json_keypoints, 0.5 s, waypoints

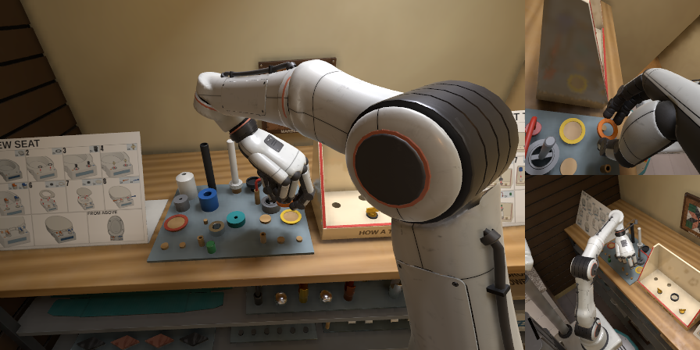R 506 172 122, 6 -1 -100, -41 -91 -1, 35, tips 21 38 176, 34 94 178, 9 94 177, -14 59 82, -31 58 75. Base. Camera -14 215 531, 84 1 -54, -2 -100 -5
{"arm": {"points": [498.7, 173.3, 241.3, 517.6, 196.7, 122.0, 495.0, 146.8, 121.2], "thumb": [21.1, 38.2, 176.4], "index": [33.6, 94.5, 177.9], "middle": [9.0, 94.1, 177.3], "ring": [-14.0, 59.4, 82.3], "little": [-31.0, 58.2, 74.6]}, "base": [0.0, 0.0, 0.000]}

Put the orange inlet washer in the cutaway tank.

{"arm": {"points": [474.8, 94.1, 275.5, 478.9, 117.2, 156.0, 484.7, 76.8, 155.4], "thumb": [22.0, 44.1, 175.4], "index": [33.0, 90.5, 177.0], "middle": [9.0, 92.6, 176.9], "ring": [-14.1, 59.6, 82.1], "little": [-30.6, 58.2, 74.5]}}
